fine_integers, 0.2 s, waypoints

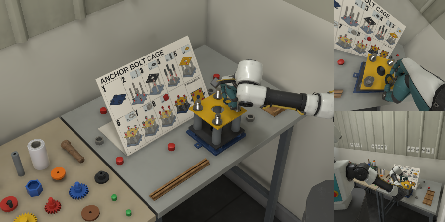R 414 -539 197, 0 0 -100, 53 -85 0, 18, tips 16 23 107, 17 69 108, 6 44 67, -10 42 60, -21 41 54. Base. Camera 261 690 1237, 22 -72 -66, -96 -27 -2
41379,-53910,19710,30203,8584,-11,1847,1638,2278,10680,1694,6874,10816,600,4376,6688,-1034,4164,5990,-2144,4059,5423,0,0,0

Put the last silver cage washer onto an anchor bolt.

38977,-57843,18446,30395,7926,1,1519,1586,2397,10597,1799,6481,10713,599,4375,6698,-1038,4155,5901,-2086,4052,5346,3,-7,1
